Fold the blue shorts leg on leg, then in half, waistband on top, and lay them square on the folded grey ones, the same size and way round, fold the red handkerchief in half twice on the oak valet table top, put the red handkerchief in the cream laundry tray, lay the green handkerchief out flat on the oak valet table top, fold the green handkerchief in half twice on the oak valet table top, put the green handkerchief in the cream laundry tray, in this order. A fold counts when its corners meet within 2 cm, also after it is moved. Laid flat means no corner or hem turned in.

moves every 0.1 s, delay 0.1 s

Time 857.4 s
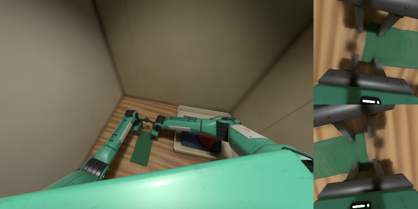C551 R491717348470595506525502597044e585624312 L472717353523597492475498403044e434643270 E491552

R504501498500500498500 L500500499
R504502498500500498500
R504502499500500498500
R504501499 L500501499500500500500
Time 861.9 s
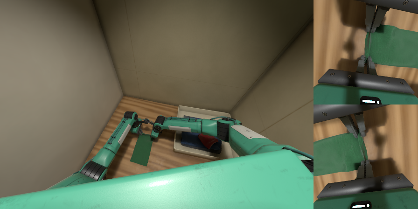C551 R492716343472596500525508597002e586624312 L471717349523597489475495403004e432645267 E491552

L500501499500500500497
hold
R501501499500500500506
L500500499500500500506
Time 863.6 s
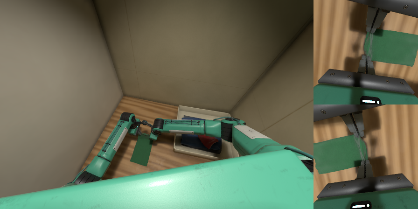C551 R491707338475596511525496597002e589624311 L470707344524597498475504403003e427648258 E491552

R496487487505500498500 L497487487505500499500
R496489487505500499500 L497490488505500499500
R497491488504500499500 L498492489504500499500
R499494491503500499500 L498494490503500499500
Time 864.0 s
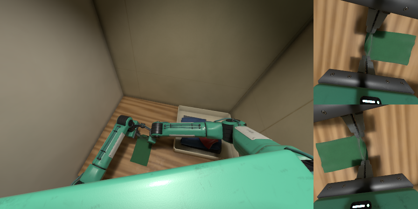C551 R489702333477596518525487596002e591625310 L469702338526596505476512404003e423650248 E491552

R499496493 L498495493
R499498495501500500500 L499498496501500500500
hold
L500499499
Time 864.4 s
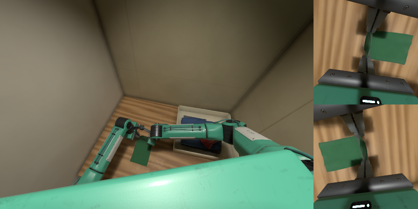C551 R489701331477595520525486596002e590625309 L468701337527596507476514404003e422650245 E491552

hold
R500499499 L500498498
R499497496501500499500 L499497495501500499500
R498495491502499499500 L498495491502500499500
R497493486503499499500 L497494487503500499500
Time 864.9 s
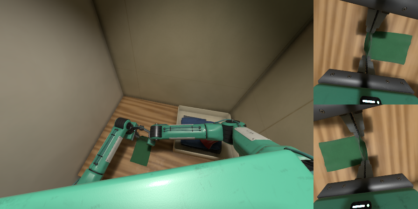C551 R488700330478595521524484596002e590625309 L468700335527596508476515404003e421651243 E491552

R496493484504500499500 L497493484504501499500
R495495482504500499500 L496494482505501498500e494502476
R495497481504500499500 L496496480505500498500
R496499480505500499500e494506496 L495499479505500498500
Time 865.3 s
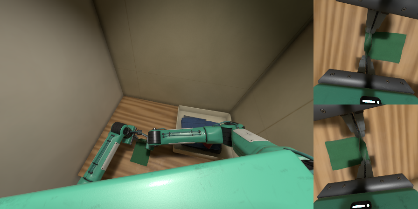C551 R487698323479594526524479595002e589628307 L466698328530594514476522405003e418651233 E491552

R496500480505500499500 L496501480505500499500
R495502480505500499500 L496503481504500499500
R496503480504500499500 L496504481504500499500
R497506480504500498500 L496505481504500499500
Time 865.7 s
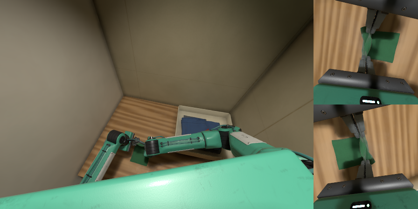C551 R485698316480593532524473593002e587630305 L465698321531593520476528407003e415651225 E491552

R496507481504500499500 L496506481504500499500
R496509482504500499500 L496509482503500499500
R497511483503500499500 L496511484503500499500
R497513485502500499500 L497513485503500499500e499497482
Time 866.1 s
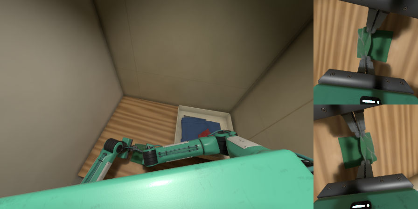C551 R483703308482591538523467591002e583635300 L463702313532591525476533409003e412649213 E491552

R497514485502500500500 L498514486e500497483
R498513487 L498513488501500500500e500497488
R499512489501499500500 L498512490501500500500
R499509493 L498510492
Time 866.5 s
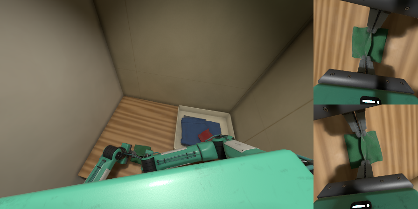C551 R482708303483590539523465591002e582638297 L462708309533591526477535409003e412648209 E491552

R500507495 L498508495
R500504496
hold
L501499499
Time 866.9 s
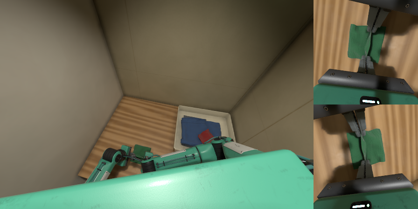C551 R482711301482590539523465591002e581639295 L461711307533590527477535409003e411648207 E491552

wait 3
R501499500
L501499499
R501499500
hold
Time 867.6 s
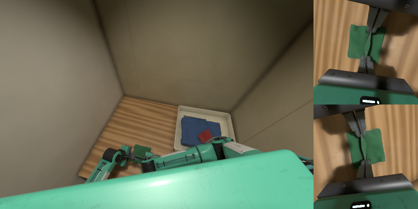C551 R482711302482590539523465591002e581639295 L461711307533590527477535409003e411648207 E491552

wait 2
R500500498 L500500498
R499502496500501500500 L500502497
R499503495 L499503496501500501500
R499504494 L498504496
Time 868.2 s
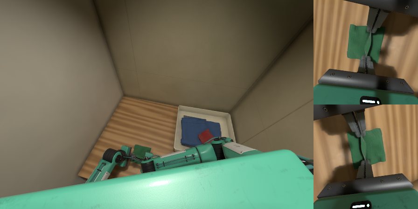C551 R482711301483590539523465591002e580639295 L461711307533590527477535409003e411648206 E491552

R499505495 L498505496
R499505495 L499506496
R499504496 L500505497
R500503497 L500503498
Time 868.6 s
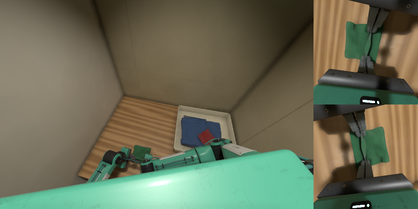C551 R481713299483590539523465591002e579640293 L460714305532591527476536410003e411647205 E491552

hold
hold
hold
R501500501500500500510 L501499501499500500510
R501499502501500500514 L501499502499500500513
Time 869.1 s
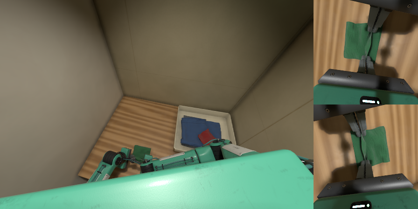C551 R481714299483590539523465591002e579641293 L460714305533591527476536410003e411647205 E491552

R501498503e500498505 L501498503
R501497503500500500509 L502498503500500500509
R502497504 L502497504
R502497504500500500507 L502497504500500500507
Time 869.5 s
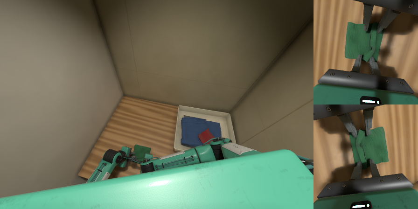C551 R482713301483590540523465591025e579640294 L461713307533591527477535409025e411648207 E491552

R502498504 L501497503
R501498503 L501498503
hold
R501499500 L501499500
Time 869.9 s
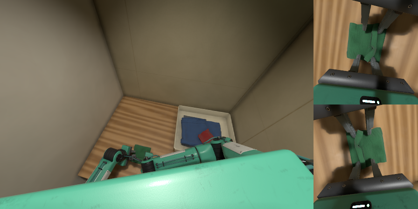C551 R482713302483590540523464591032e580639295 L461713309533591526477535409032e411648208 E491552

hold
hold
hold
R500501499493501501505 L501500499494499503505
R500501499486501502511 L501501499488499506511
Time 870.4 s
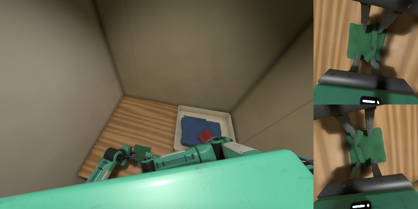C551 R482713302483590539523465591032e580639295 L461713308532591526477534409032e411648208 E491552

R501501500483501503500 L501501499485499506500e512507526
R500501499483500504506 L501501498483500505517
R500501498483500505500 L501501497483500505500
R500501496483500505503 L501500496483500505500
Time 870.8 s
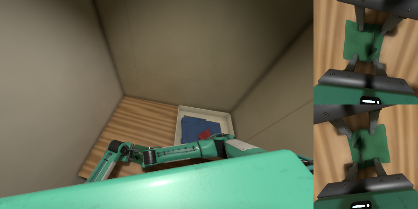C551 R482714302479596517525489596049e582637298 L461714308524597505475511404049e415650217 E491552

R499500495484500504500 L501499494484500504503
R498498494485500504500e503493509 L500498494485500504500
R499498494487500503500 L499499493487500503500
R499498492490500503500 L498498492490500503500
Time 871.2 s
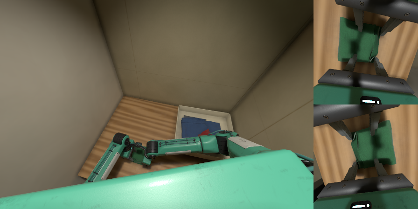C551 R481714300472596492525515596052e585634301 L461714306518596481476485404052e419652229 E491552

R498498489493500502500 L498498489493500502500
R498498487 L498498488496500501500
R497499487499500500500 L497499487
R497500487 L497500488
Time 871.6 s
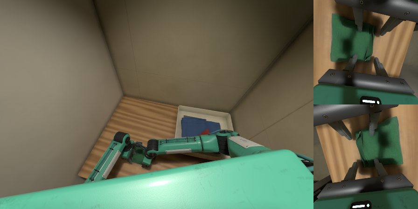C551 R480713295471595486525521595052e585634300 L460713301516595474476478405052e418652229 E491552

R497500489 L497500489e500500490
R498499491 L498500491
R499499495 L499499494
hold
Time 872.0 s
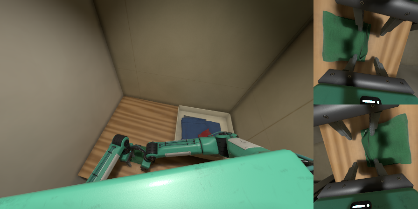C551 R479713292471595486525521594052e585635299 L459713298516595474476478405052e418652226 E491552

hold
hold
R499500496 L499500496501500499500
R498500492502499500500 L498500493502500499500
R497500489503499500500 L497500490503500499500
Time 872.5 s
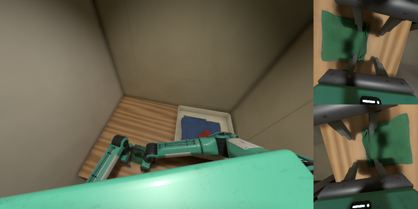C551 R479714290471595487524521595052e584636298 L459714296517595475476480405052e417651223 E491552

R497500488504500499500 L498500489504500499500
R498501489505500499500 L498501489505500499500
R498501490505500499500 L498501491505500499500
R499501492504500499500 L498501492505500499500
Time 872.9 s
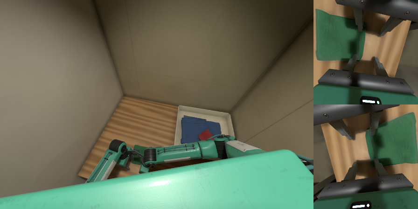C551 R478714287472596492524515596052e583637296 L458714293518596481476485404052e415651218 E491552

R499500494504500499500 L499500494504500499500
R500500497503500499500
hold
hold
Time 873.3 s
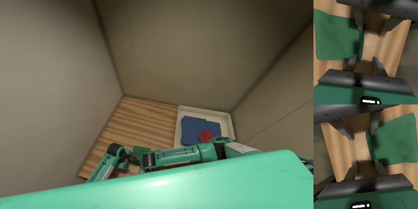C551 R477714285473596497525510596052e582639295 L457714291519597485475490404052e413650214 E491552

R501494501 L501495501
R502489502500500500504 L502490502501500500503
R503486506 L503486505500500500500
R503485510499500500507 L503485508499500500504
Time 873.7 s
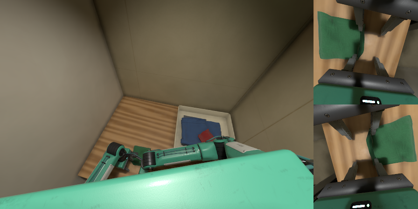C551 R478711287473596497525510596056e583638296 L458711292519597485475490404055e413650215 E491552

R504486514498500500500 L504485514
R505489517498500500504e505489514 L505488517498500500504
R506492519498500500500 L506492519
R506495520498500500504 L506495519498500501504
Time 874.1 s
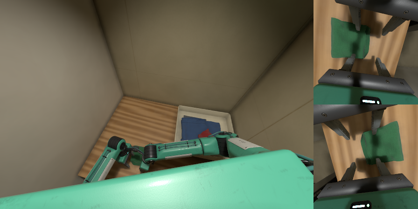C551 R479707292473596494525512596063e585635299 L459707298520597483475488404063e414651220 E491552

R506497521 L504497519e510503523
R506498521499500501504 L504497520499500500504e510503523
R505499518499500501500 L504499518499500500500e508501520
R504502515499500500504 L503502515499500500504e506500518
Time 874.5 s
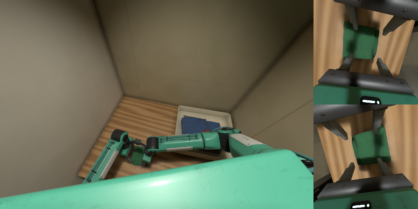C551 R482706302472596492524515596071e587631304 L461706307519596481476485404071e418652231 E491552

R503503512500500500500 L503503512
R502502509 L502502508
L501501504
R500500501
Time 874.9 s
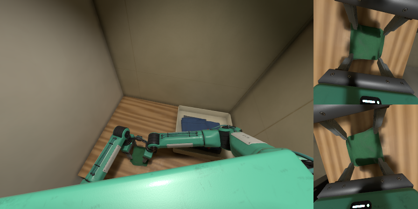C551 R483707306472596492524515596075e587630305 L462707311519596480475485404075e420652235 E491552

hold
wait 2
L500499499
R500500497501500499491 L500500499
R499501494503500498500 L499502500500500499500
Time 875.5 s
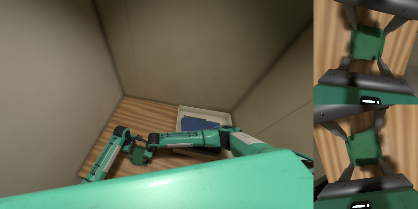C551 R483707306473596492524515596072e587630305 L462707312519596480476485404075e420652235 E491552

R499502492505500497489 L498505500
R498504492505500497500 L499507500
R498506492505500498490 L500507500
R499508493506500499500 L501506501
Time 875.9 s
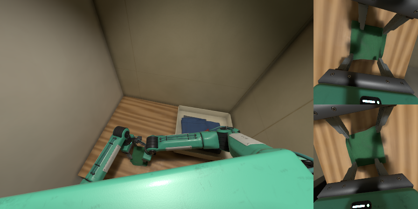C551 R482708304476597497525509596055e585632304 L461709312520596480475485404075e420652235 E491552

R500508494505500499494 L501505501
R499508495504500499500 L501504502
R499508496503500499500 L501502504
R499507497502500500500 L501502505
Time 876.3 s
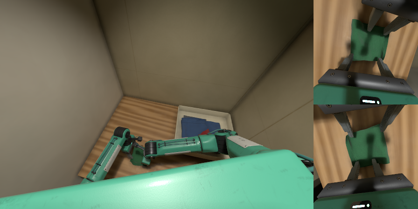C551 R482712302478597504525502597039e583634301 L462712313520596480475485404075e420652236 E491552

R500506498501500500500 L502503504
R501504499 L502503504
R501503499 L502503503
R500502500 L501504502
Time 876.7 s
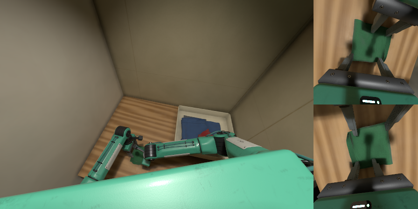C551 R481715301478597506525500597039e583635300 L462713315520596480475485404075e421651238 E491552

R500501500 L501503501
R500500499500500500497 L500501501
R500499499500500500508
hold
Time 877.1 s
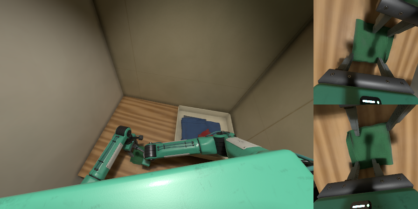C551 R481715301478597505525500597036e582635300 L463715316520596480475485404075e422651239 E491552

hold
L500499499
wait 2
R501500500501500500500 L500500499
R501502502 L500501498
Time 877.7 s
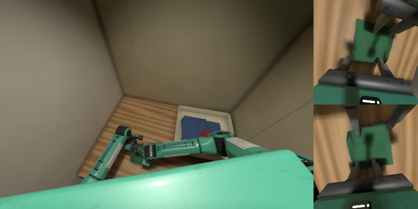C551 R481715301478597506525500597037e582635300 L463715316520596480475485404075e422651239 E491552

R501503502 L501502497
L501502498
R500501500 L501502498499500500500
hold
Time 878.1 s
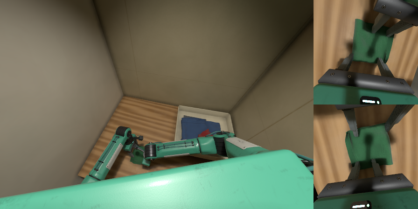C551 R481716302478597506525500597037e582635300 L463715316520596480475485404075e422651239 E491552

hold
hold
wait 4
R500501500500500500497
R500501499
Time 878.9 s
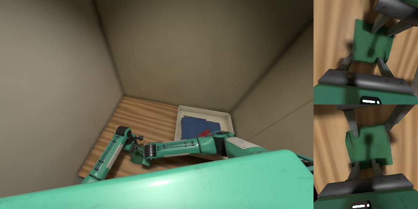C551 R481716302478597506525500597036e582635300 L463715316520596480476485404075e422651239 E491552

R500501498501500500496
R500501497
R500501497500500500496 L500501498
R500501496
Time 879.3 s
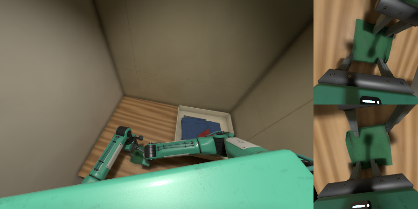C551 R481716302478597507525499597030e582636300 L463715316520596480476485404075e422651239 E491552

R500501496500500500496
R500502496
R500501496500500500496
R500501496
